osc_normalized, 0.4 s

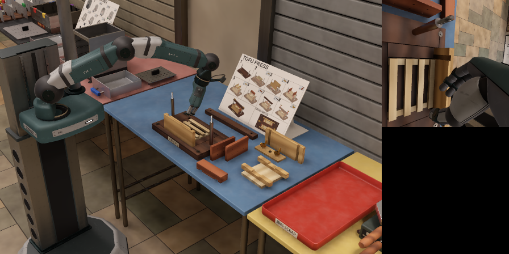R 339 510 975, -59 15 -80, 43 -78 -46, 35, tips 15 22 124, 21 72 125, 4 72 125. Base. Camera 1703 -726 1965, -64 58 -51, 67 74 -1

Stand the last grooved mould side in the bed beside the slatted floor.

[0.021, 0.135, -0.012, 0.222, 0.004, 0.348, 0.28, 0.000, 0.000, 0.000, 0.000, 0.000, 0.000, 0.000, 0.000, 0.000, 0.000, 0.000, 0.000]
